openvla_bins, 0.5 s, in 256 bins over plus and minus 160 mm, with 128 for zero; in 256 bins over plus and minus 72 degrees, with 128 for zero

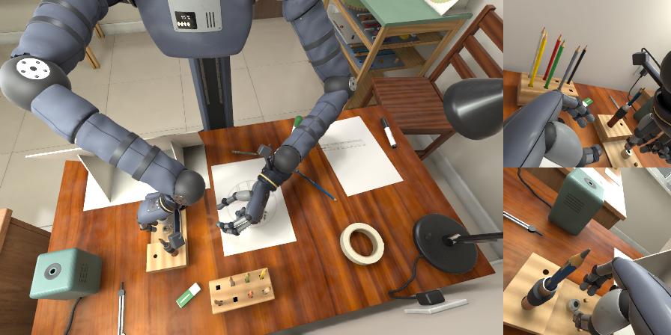R -240 156 656, -2 51 86, -100 3 -5, 31, tips 15 24 125, 24 70 125, 6 70 125, -10 40 66, -21 39 59. L -77 124 627, -91 32 28, -14 -85 50, 33, tips 15 -23 124, 24 -71 125, 6 -71 125, -10 -40 66, -21 -39 60. Base. Camera 708, 3 -51 -86

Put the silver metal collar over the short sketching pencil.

128 139 148 128 128 128 82 128 128 128 128 128 128 128 128 128 128 128 128 128 128 128 128 128 128 128 128 128 88 128 128 128 128 128 128 128 128 128 128 128 128 128 128 128 128 128 128
